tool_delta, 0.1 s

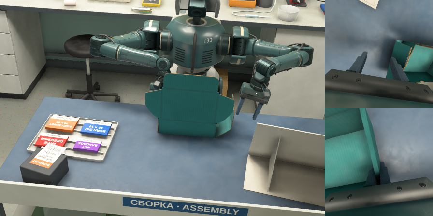R 30 976 1370, -4 95 -30, -99 0 11, 8. L 370 912 1275, -22 97 -11, -97 -20 15, 60. Base. Camera 1013, 2 57 82, 100 -3 0

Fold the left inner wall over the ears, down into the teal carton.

R497500505500500500492 L497507524500500500500 B500500500
